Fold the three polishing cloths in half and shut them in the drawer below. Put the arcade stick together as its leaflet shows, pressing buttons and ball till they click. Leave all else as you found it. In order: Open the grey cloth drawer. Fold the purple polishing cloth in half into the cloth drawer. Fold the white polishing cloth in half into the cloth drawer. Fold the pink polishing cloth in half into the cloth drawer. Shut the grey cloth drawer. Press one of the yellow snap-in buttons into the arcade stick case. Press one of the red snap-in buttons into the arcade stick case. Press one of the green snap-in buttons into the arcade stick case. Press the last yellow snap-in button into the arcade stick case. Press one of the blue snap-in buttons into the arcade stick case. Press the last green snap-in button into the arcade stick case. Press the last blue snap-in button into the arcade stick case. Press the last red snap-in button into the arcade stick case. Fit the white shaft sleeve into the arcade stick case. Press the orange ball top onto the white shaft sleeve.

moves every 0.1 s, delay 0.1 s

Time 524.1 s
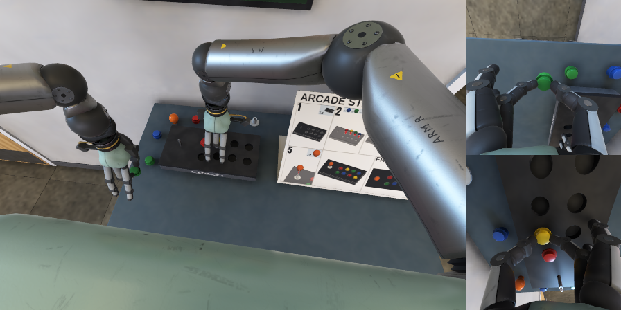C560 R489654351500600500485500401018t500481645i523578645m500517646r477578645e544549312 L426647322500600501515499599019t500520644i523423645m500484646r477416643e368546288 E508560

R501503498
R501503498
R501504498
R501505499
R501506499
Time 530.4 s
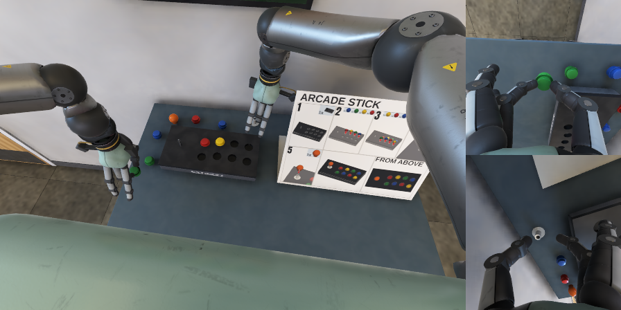C560 R526647374500600500461500408040t500472645i523590640m500529647r477589639e562547313 L426647322500600501515499599019t500520644i523423645m500484646r477416643e367546288 E508560

Ri500492505r500492504
Ri500492504r500492504
Ri500492504r500492504
Ri500492504r500492504
Ri500503498r500497501
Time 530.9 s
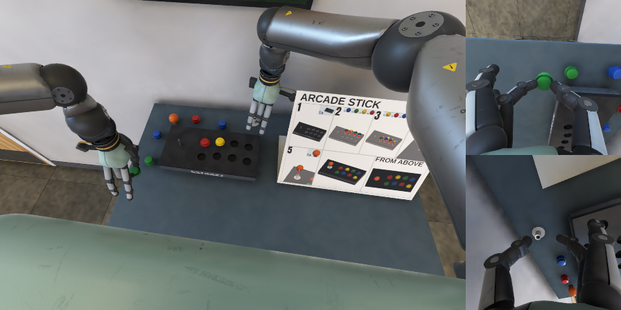C560 R526647374500600500461500408040t500472645i523577647m500529647r477577646e562547313 L426647322500600501515499599019t500520644i523423645m500484646r477416643e367546288 E508560

Ri500503498r500503498
Ri500497501r500492503
Ri500492503r500492503
hold
Ri500492503r500492503
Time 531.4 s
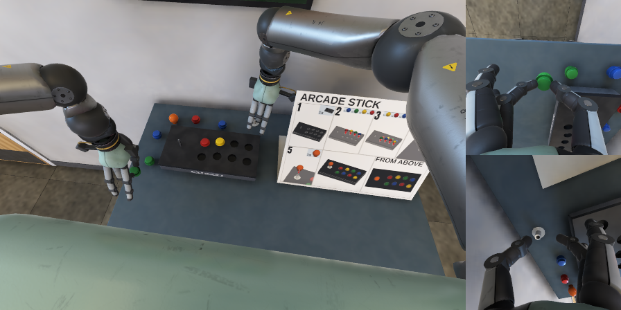C560 R526647374500600500461500408040t500472645i523573648m500529647r477569649e562547313 L426647322500600501515499599019t500520644i523423645m500484646r477415643e367546288 E508560

Ri500492503r500491502
Ri500491503r500491502
Ri500491502r500491502
Ri500491502r500491502
Ri500491502r500491501
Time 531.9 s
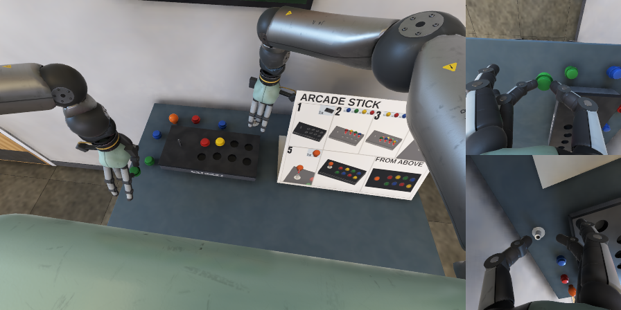C560 R526647374500600500461500408040t500471645i523559652m500529647r477556652e562547313 L426647322500600501515499599019t500520644i523423645m500484646r477415643e367546288 E508560

Rt500501500i500491502r500491501
Ri500493501r500492501
R501499498500501500500r500492501 L502499499
R505499499i500497500r500494500 L506499499
R511500499500502500500i500497500 L511498500
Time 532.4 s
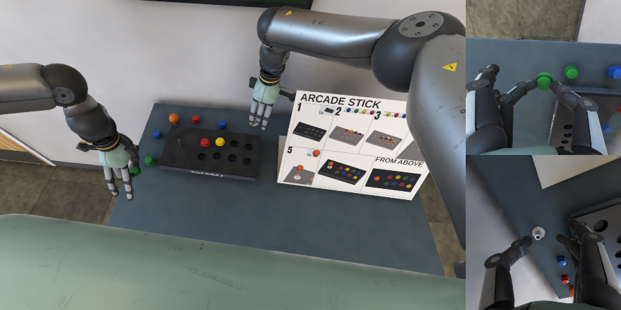C560 R527647374500600500460500408039t500472645i523550654m500529647r477545653e562547313 L426647322500600501515499599019t500520644i523423645m500484646r477415643e367546288 E508560

R516500500500503500500i500497500r500498500 L516497501
R520501500500504500500i500497500r500497499 L521497502e515494521
R521501500500505500500i500497500 L524497502
R523501500500505501500i500497500 L527497503
R522501500500505501500r500497499 L531497503
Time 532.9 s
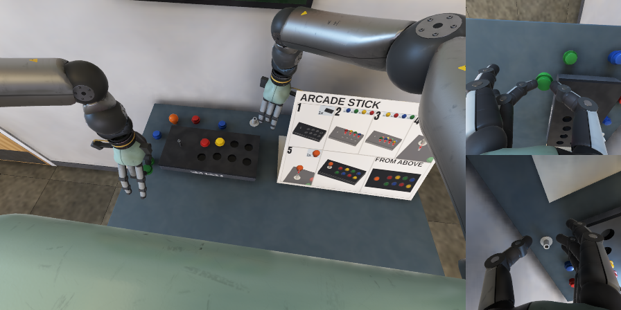C560 R536648375500600500453500411039t500472645i523546654m500529647r477540652e567548313 L436646323500600501515499599019t500520644i523423645m500484646r477415643e373545297 E508560

R522500500500505500500i500498500r500497499 L535497503
R521500500500504500500i500498500r500497499e507499498 L538496504
R520501500500504500500r500497499 L540496505
R517500500501503500500i500498499r500496499 L541496506
R514500500501503500500 L542497507
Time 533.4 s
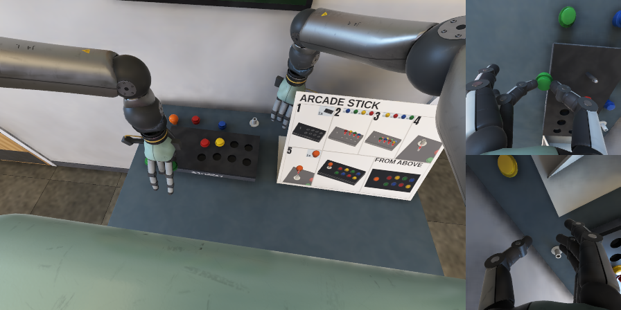C560 R547649375500600500446500416039t500472645i523544654m500529647r477535651e574548312 L456645326501600501515499599019t500520644i523423645m500484646r477415643e389544312 E508560

R507499499i500498499r500497499 L540497511e540496523
Ri500497499r500497499 L538498515
Ri500496500r500497499 L536498518
Ri500496499r500497499 L536499520
Rr500497499 L535500520
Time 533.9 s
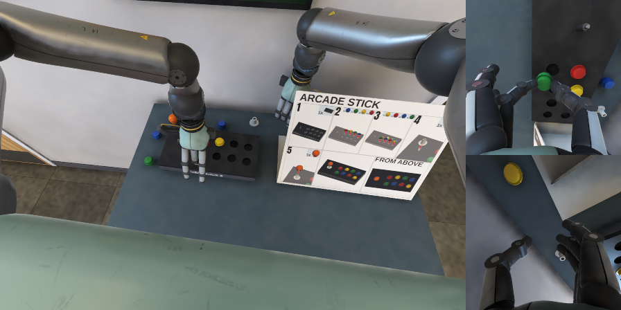C560 R549649375500600501445500417039t500472645i523538652m500529647r477530649e577547311 L480644335501600500515500599019t500520644i523423645m500484646r477415643e413543325 E508560

Ri500497499r500497499 L534500519
Ri500497499 L531499517
Ri500497499r500498499 L527499516
Ri500497499r500498499 L524499514
Ri500497499r500498499 L520500512501500500500
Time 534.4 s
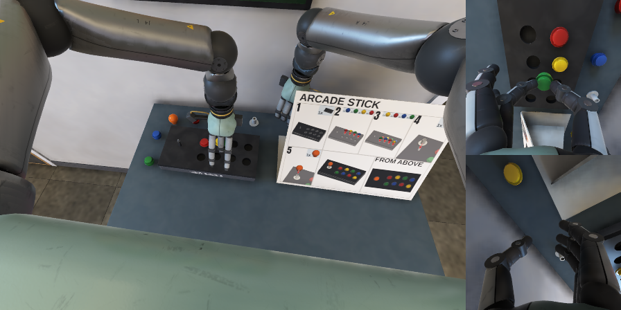C560 R549649375500600501445500417039t500472645i523534651m500529647r477527648e577547311 L495644344501600500515500599019t500520644i523423645m500484646r477415643e427544329 E508560

Ri500497499r500498499 L515503511
Ri500497499 L510505510
Ri500497499r500499499 L507505507
Ri500497499 L504503505
Ri500497499 L502501502
